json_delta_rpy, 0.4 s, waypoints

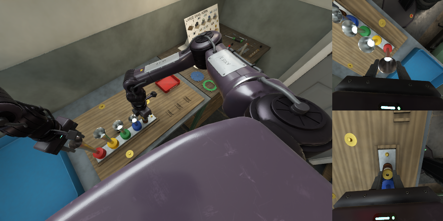R 461 -112 101, 0 0 -100, -98 -19 0, 27. L 418 184 264, 0 0 -100, -64 76 0, 49. Camera 113 -35 753, 41 -28 -87, -55 -83 0

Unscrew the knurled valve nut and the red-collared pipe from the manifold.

{"right": {"position": {"x": 0.3, "y": -0.3, "z": 0.4}, "rotation": {"roll": -0.4, "pitch": -0.1, "yaw": 49.3}, "grip": 0.00}, "left": {"position": {"x": -0.4, "y": -0.6, "z": 0.3}, "rotation": {"roll": 0.0, "pitch": 0.1, "yaw": 41.3}, "grip": 0.36}}
